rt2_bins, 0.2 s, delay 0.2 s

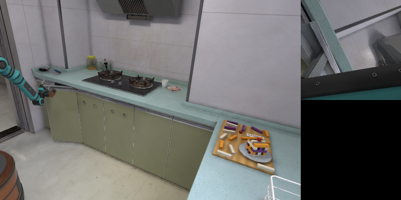R 965 36 353, 82 10 56, -56 -8 83, 110. Base. Camera -673 -1359 1030, 91 15 -39, 19 -98 6

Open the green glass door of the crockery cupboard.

0 103 114 128 127 131 153 0 128 128 128
